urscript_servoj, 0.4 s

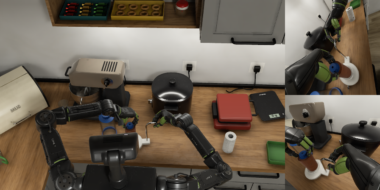R joints 44 43 -37 107 -112 61 -132, 520 -111 173, -8 64 -76, 99 13 0, 10, tips 15 34 124, 23 59 126, 6 59 125, -10 40 66, -21 39 60. L joints 103 32 -106 100 90 -44 16, 502 25 180, 0 0 -100, -59 81 0, 38, tips 15 -21 124, 24 -73 125, 6 -74 126, -10 -40 66, -21 -39 60. Torso joints 468. Camera -603 -194 1637, 67 9 -74, 8 -100 -4
servoj([0.7660, 0.7573, -0.6373, 1.8626, -1.9584, 1.0717, -2.3063]) # right
rq_move(229) # right
set_thumb([0.015, 0.034, 0.124]) # right
set_index([0.023, 0.059, 0.126]) # right
set_middle([0.006, 0.059, 0.125]) # right
set_ring([-0.010, 0.040, 0.066]) # right
set_little([-0.021, 0.039, 0.060]) # right
servoj([1.8057, 0.5654, -1.8447, 1.7515, 1.5667, -0.7683, 0.2843]) # left
rq_move(154) # left
set_thumb([0.015, -0.021, 0.124]) # left
set_index([0.024, -0.073, 0.125]) # left
set_middle([0.006, -0.074, 0.126]) # left
set_ring([-0.010, -0.040, 0.066]) # left
set_little([-0.021, -0.039, 0.060]) # left
set_torso([0.468])

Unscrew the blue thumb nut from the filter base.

servoj([0.7686, 0.7606, -0.6414, 1.8635, -1.9560, 1.0687, -2.3046]) # right
set_index([0.023, 0.060, 0.125]) # right
set_middle([0.006, 0.058, 0.125]) # right
servoj([1.5005, 0.4917, -1.4231, 1.4392, 1.8991, -1.1729, -0.7190]) # left
rq_move(155) # left
set_little([-0.022, -0.039, 0.060]) # left
